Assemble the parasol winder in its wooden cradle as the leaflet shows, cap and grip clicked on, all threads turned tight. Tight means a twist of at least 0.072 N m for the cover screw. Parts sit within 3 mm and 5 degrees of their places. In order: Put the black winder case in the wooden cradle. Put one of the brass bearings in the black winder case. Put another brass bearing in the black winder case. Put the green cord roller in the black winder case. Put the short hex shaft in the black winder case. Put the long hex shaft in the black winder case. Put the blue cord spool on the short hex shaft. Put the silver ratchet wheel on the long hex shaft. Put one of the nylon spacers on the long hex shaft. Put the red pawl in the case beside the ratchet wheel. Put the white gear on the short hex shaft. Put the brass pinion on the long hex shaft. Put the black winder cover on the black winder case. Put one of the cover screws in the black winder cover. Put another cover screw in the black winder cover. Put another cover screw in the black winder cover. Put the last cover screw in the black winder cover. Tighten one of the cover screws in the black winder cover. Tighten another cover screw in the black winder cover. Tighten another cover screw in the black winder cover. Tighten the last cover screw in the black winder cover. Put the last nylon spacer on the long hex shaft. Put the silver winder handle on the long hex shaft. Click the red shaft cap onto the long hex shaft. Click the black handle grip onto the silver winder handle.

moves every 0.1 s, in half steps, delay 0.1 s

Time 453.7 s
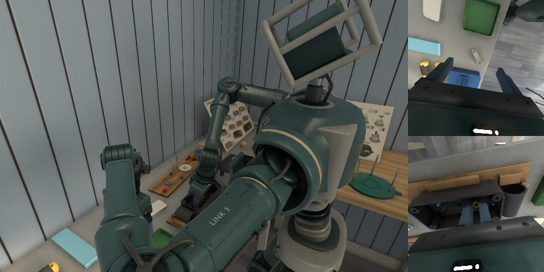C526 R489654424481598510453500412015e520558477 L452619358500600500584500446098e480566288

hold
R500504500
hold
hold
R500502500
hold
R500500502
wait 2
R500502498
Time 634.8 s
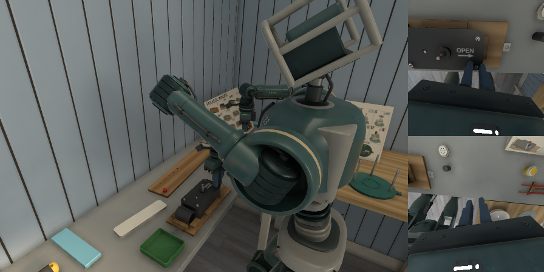C526 R544619501500600500522500597015e617570518 L511644442500600500562500579015e475540397

L500500500500382500500
L500500502500384500500
L500498500500392500485
L500498500500432500500
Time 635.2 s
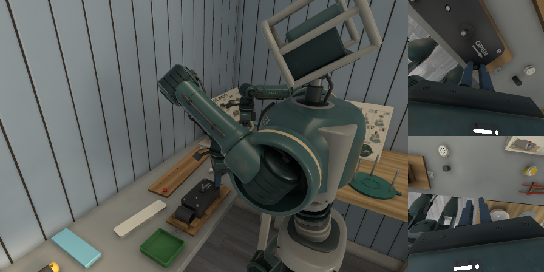C526 R544619501500600500522500597015e617570518 L511644442500600500480500598015e481535400

hold
L500500500500496500500
L500500500500508500500
L500502500500550500500
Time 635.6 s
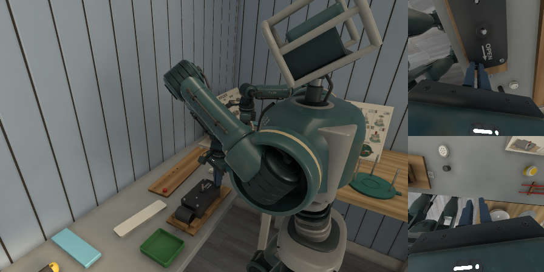C526 R544619501500600500522500597015e617570518 L511644442500600500451500587007e483533401

L500502500500594500500
L500500500500616500500
L500500498500620500500
L500502498500620500500
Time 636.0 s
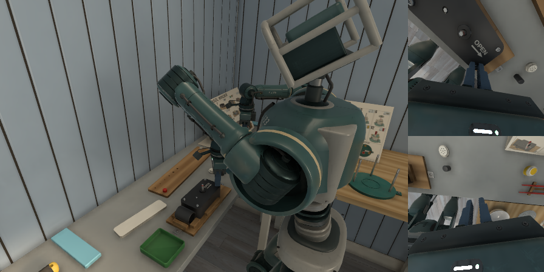C526 R544619501500600500522500597015e617570518 L511644442500600500507500600007e478536399

L500502500498620500500
L500502500498620500500
L500502500500620500500e487516494
L500502500500620500500
